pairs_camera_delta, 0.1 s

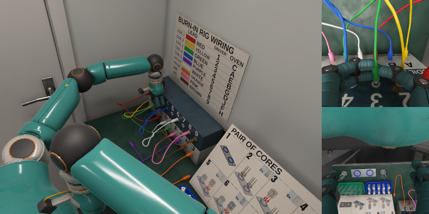R -138 238 503, -5 76 65, -52 -57 63, 126, tips 0 -75 146, 12 74 147, -12 74 147. L -22 -7 1117, 1 74 67, -44 -60 67, 4, tips 0 12 129, 12 -9 130, -12 -10 131. Base. Camera 840, 6 -76 -64

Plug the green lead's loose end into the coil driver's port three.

R: position x=+0 y=+0 z=+0 | L: position x=+6 y=-1 z=+3 rotation rx=+0.2 ry=-0.2 rz=+0.2 grip=-4 thumb thumb_x=+0 thumb_y=-15 thumb_z=-10 index index_x=+0 index_y=+10 index_z=-6 middle middle_x=+0 middle_y=+14 middle_z=-8 | base forward=+0 left=+0 turn_left=+0.0
